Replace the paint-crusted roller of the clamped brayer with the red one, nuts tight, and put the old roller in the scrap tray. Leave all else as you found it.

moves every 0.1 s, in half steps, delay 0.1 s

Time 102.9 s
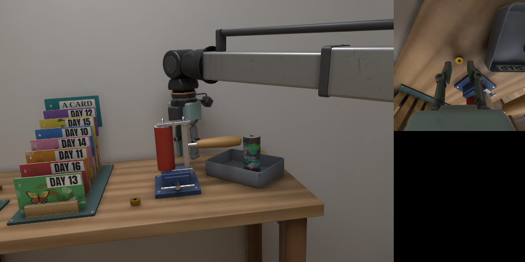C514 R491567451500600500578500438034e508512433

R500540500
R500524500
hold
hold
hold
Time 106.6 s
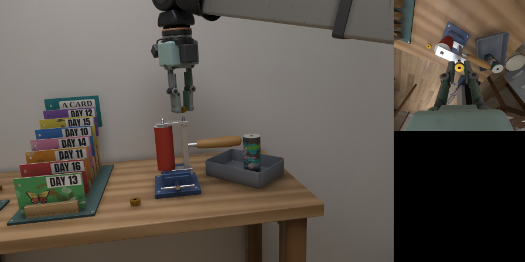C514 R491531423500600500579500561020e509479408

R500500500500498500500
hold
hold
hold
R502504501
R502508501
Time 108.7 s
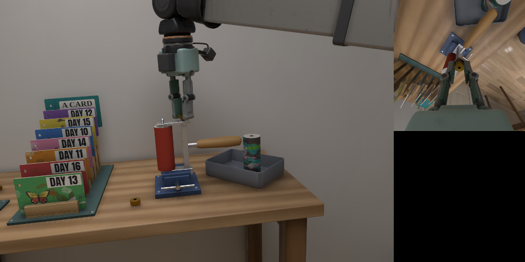C514 R491534423500600500557500418020e509482407

R502504501500654500500
R502504501500656500500
R502504501500656500500
R502504501500656500500
R503504499500656500500
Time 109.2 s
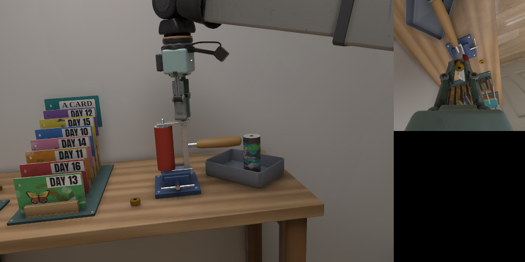C514 R491534424500600500458500409020e510482407

R503504499500656500500
R503504499500656500500
R503504499498654499500
R501502498498654499500
R501502498500654500500
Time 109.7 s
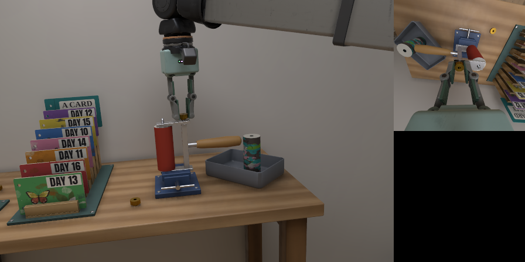C514 R491534424500600500402500480020e510482407

R501502498500656500500
R501504498500656500500
R500504500500656500500
R500502500500654500500
R500502500500654500500
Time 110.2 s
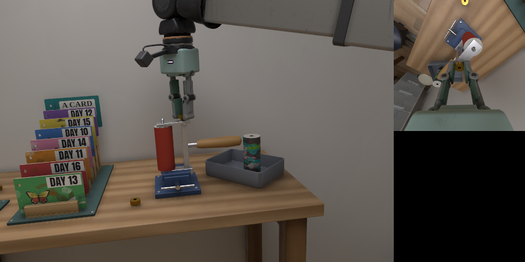C514 R491534424500600500442500581020e509482407

R500502500500654500500
R500502500500650500500
R500502500500634500500
R500502500500610500500
R500502500500574500500
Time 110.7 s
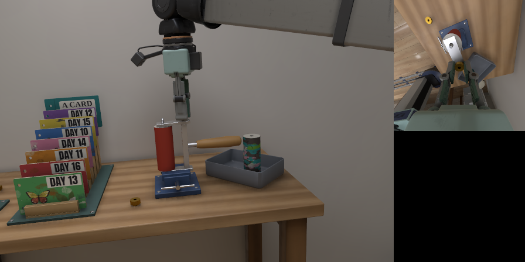C514 R491534424500600500532500595020e509482408

hold
hold
hold
hold
hold
R500502500500500500510
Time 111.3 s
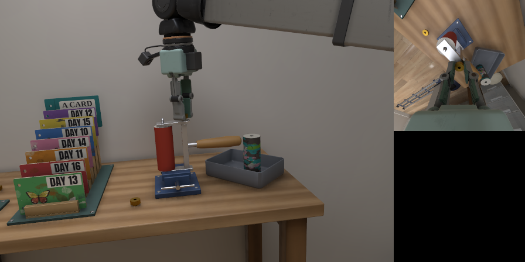C514 R491534424500600500548500587020e509482407

hold
hold
hold
R500500500500496500500
R500500500500474500500
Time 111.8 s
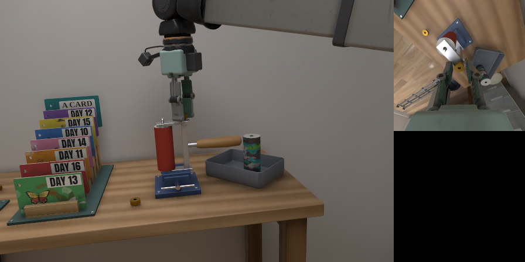C514 R491534424500600500548500588030e509482407

R500500500500446500500
R500500500500408500500
R500500500500378500500
R500500500500360500500
R500500500500350500500
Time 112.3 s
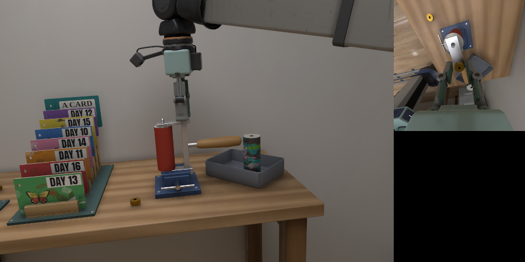C514 R491534424500600500501500600030e509482407

R500500500500348500500
R500500500500346500500
R500498500500346500500
R500498500500346500500
R500498500500346500500
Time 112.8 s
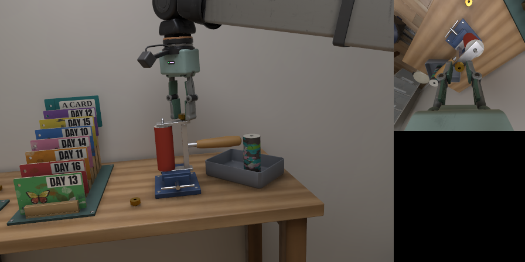C514 R491534424500600500410500543030e510482407

R500500500498346499500
R500500500498346499500
R500500500500346500500
R500500500500346500500
R500500500500346500500
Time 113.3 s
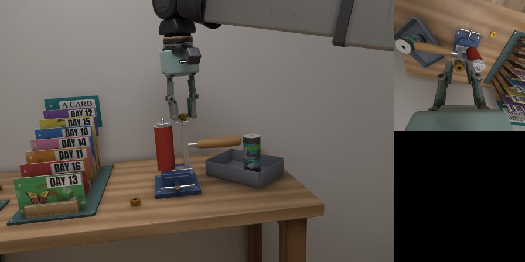C514 R491534423500600500417500444030e510482407

R500500500500346500500
R500500500500346500500
R500500500500346500500
R500498500500346500500
R500498500500346500500
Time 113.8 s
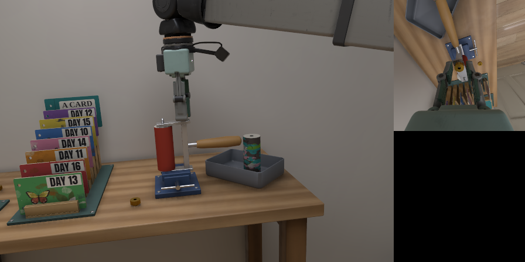C514 R491534423500600500506500400030e510482407

R500498500500346500500
R500500500500346500500
R500500500500346500500
R500500500500346500500
R500500500500346500500
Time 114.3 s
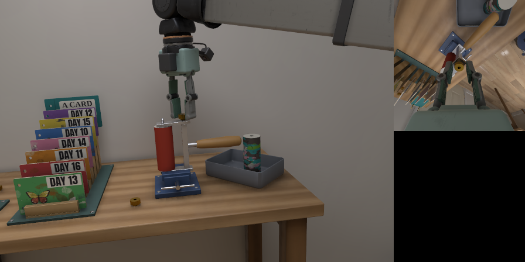C514 R491534423500600500589500454030e510482407

R500500500500346500500
R500500500500348500500
R500500500500366500500
R500500500500388500500
R500500500500426500500
